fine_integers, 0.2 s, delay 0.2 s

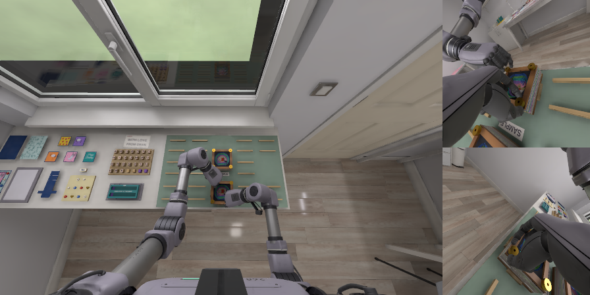R 230 -54 74, 0 4 -100, -21 98 4, 11, tips 15 28 124, 22 64 125, 5 44 65, -12 42 58, -27 39 53. L 337 45 75, -3 -3 -100, 74 67 -4, 7, tips 13 -31 124, 22 -61 125, 5 -45 65, -12 -42 58, -28 -40 53. Base. Head 0 69. Camera 216 0 924, 36 0 -93, 0 -100 0
22979,-5410,7404,-3293,31202,631,1139,1507,2783,12352,2203,6443,12457,500,4401,6522,-1167,4214,5754,-2748,3909,5285,33746,4514,7478,-12639,-28597,669,679,1252,-3119,12416,2172,-6136,12525,500,-4459,6523,-1161,-4158,5813,-2759,-3960,5304,0,0,0,17,11984

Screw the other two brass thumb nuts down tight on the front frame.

22886,-5122,7555,-12366,29099,658,1425,1500,2566,12420,2203,6589,12554,500,4315,7201,-1146,4027,6467,-2715,3780,5812,33813,4354,7494,-12582,-28628,664,0,1456,-3464,12323,2172,-5884,12425,500,-4345,6786,-1161,-4158,5962,-2759,-3860,5456,-26,19,4,-8,11981
